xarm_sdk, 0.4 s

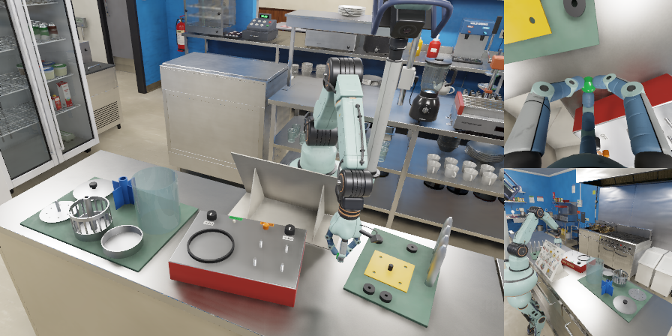R 465 200 104, 0 1 -100, 65 -76 0, 15, tips 0 -15 146, 14 8 146, -13 8 146. Base. Camera 1302 254 852, -80 -33 -50, -40 91 3
arm.set_servo_cartesian([465.1, 200.3, 103.7, -179.7, -0.1, 40.5])
arm.set_gripper_position(88)
arm.move_thumb(0.0, -14.6, 146.1)
arm.move_index(13.9, 7.8, 146.0)
arm.move_middle(-13.2, 8.1, 146.1)
base.move(0.0, 0.0, 0.0)

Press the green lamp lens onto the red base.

arm.set_servo_cartesian([463.6, 101.8, 122.9, -179.9, 0.3, 39.5])
arm.set_gripper_position(0)
arm.move_thumb(0.0, -4.5, 141.2)
arm.move_index(1.6, 0.5, 139.1)
arm.move_middle(-1.2, -0.9, 139.1)
base.move(-0.2, 0.0, 0.0)
